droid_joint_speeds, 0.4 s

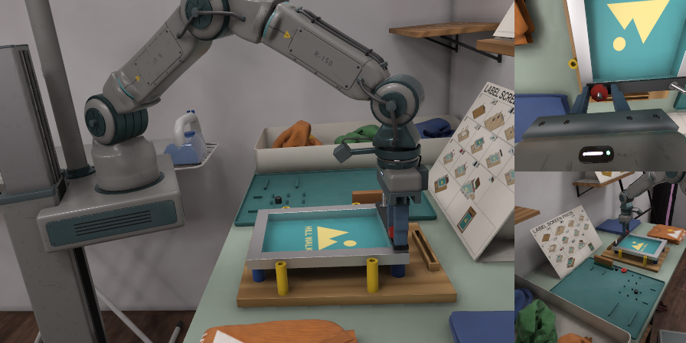R joints 48 53 5 71 -4 56 -23, 508 -449 904, 0 1 -100, 32 95 1, 40. Torso joints 542. Base. Camera 148 -1045 1256, 20 93 -32, 96 -25 -10

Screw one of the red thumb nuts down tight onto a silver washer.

[0.24, 0.03, 0.44, 0.01, -0.44, 0.04, -1.82, 0.64, 0.000, 0.000, 0.000, 0.000]
